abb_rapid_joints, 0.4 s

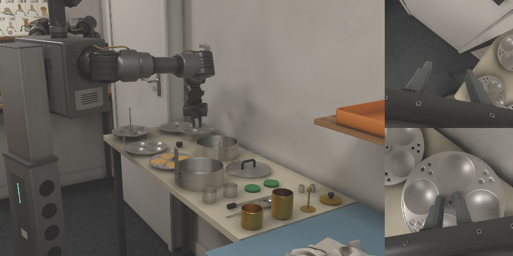R joints 87 21 -109 79 -46 -10 -67, 671 -121 875, 37 25 -89, 56 -83 0, 20. L joints 112 58 -98 117 -84 -8 -24, 540 394 1077, 42 6 -91, 14 -99 0, 60. Torso joints 751. Base. Camera -838 -1536 1455, 69 66 -28, 69 -72 -1
T_ROB_R: MoveAbsJ [87.4,21.0,-108.8,78.9,-45.8,-9.5,-67.3], vmax, fine, tool0;
T_ROB_R: g_MoveTo 19.6;
T_ROB_L: MoveAbsJ [111.7,58.0,-98.2,116.8,-83.9,-8.1,-23.9], vmax, fine, tool0;
T_ROB_L: g_MoveTo 59.9;
Set_torso [751.5];
Set_base [0.0,0.0,0.0];

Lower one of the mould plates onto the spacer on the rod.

T_ROB_R: MoveAbsJ [96.8,20.3,-105.4,87.1,-54.7,-6.3,-60.2], vmax, fine, tool0;
T_ROB_R: g_MoveTo 0.0;
T_ROB_L: MoveAbsJ [111.6,58.1,-98.2,116.8,-83.8,-8.1,-24.0], vmax, fine, tool0;
Set_base [0.1,0.0,0.0];
